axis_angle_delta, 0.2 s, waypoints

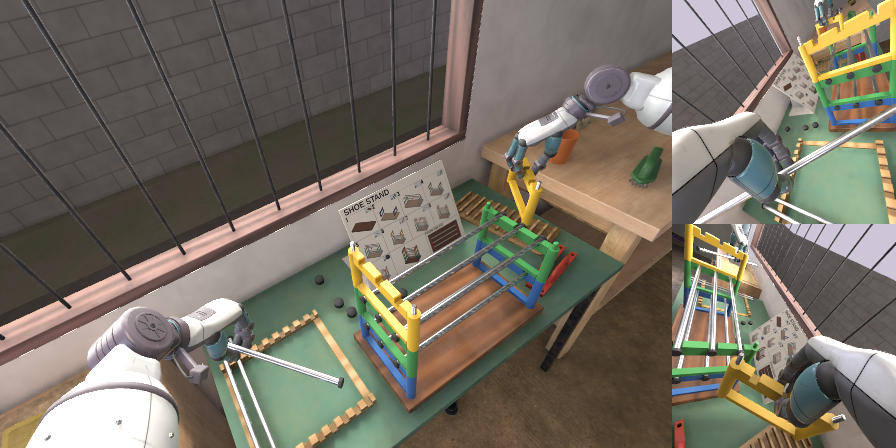R 670 -355 318, 2 3 -100, 63 77 4, 12, tips 22 42 153, 34 75 154, 9 75 154. L 664 508 279, 2 -2 -100, -64 77 -3, 8, tips 21 -43 153, 34 -71 155, 9 -72 154. Base. Camera 211 444 918, 68 -30 -67, -51 -85 -13

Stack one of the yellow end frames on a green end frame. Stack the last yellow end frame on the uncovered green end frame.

right position: -2.0 2.9 2.3; rotation: 0.01 0.07 1.00 10.0; gripper: 0.0; thumb: 0.1 1.0 -0.3; index: -0.1 -0.5 -0.1; middle: -0.1 -0.4 -0.2
left position: -0.4 -0.6 4.3; rotation: -0.04 -0.03 1.00 10.0; gripper: 0.0; thumb: 0.1 -1.1 -0.4; index: -0.1 0.6 -0.3; middle: 0.0 0.5 -0.2
base: 0.0 0.0 0.0
